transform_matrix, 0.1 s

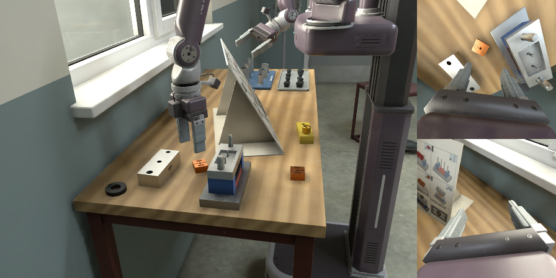R 349 -223 201, 68 59 -44, 73 -62 30, 94. L 374 457 98, -1 0 -100, -73 68 1, 66. Base. Camera 104 1225 471, 26 -87 -41, -96 -26 -6
right matrix: 0.098 0.728 0.679 0.349 0.521 -0.619 0.588 -0.223 0.848 0.296 -0.440 0.201; gripper: 0.094
left matrix: -0.682 -0.731 -0.010 0.374 -0.731 0.682 0.002 0.457 0.005 0.008 -1.000 0.098; gripper: 0.066
base: 0.000 0.000 0.000

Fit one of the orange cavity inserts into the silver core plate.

right matrix: 0.096 0.727 0.680 0.349 0.521 -0.619 0.588 -0.223 0.848 0.297 -0.438 0.201
left matrix: -0.816 -0.579 -0.003 0.376 -0.579 0.816 0.005 0.436 0.000 0.006 -1.000 0.071
